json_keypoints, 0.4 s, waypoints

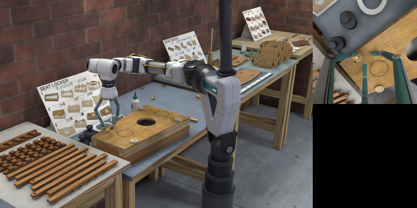R 464 -290 127, 0 0 -100, -86 51 0, 47, tips 0 -31 200, 25 14 199, -26 15 199. Base. Camera 995 1454 971, -38 -85 -37, -92 40 1
{"arm": {"points": [463.3, -290.1, 246.6, 492.4, -307.3, 126.7, 434.9, -273.1, 126.5], "thumb": [0.0, -31.4, 199.9], "index": [24.9, 14.1, 199.1], "middle": [-25.5, 14.8, 199.4]}, "base": [0.0, 0.0, 0.000]}

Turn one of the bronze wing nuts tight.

{"arm": {"points": [462.6, -292.8, 247.1, 485.1, -303.9, 127.1, 439.7, -281.7, 127.2], "thumb": [0.0, -22.8, 198.0], "index": [24.3, 13.5, 199.2], "middle": [-24.9, 15.1, 199.5]}}
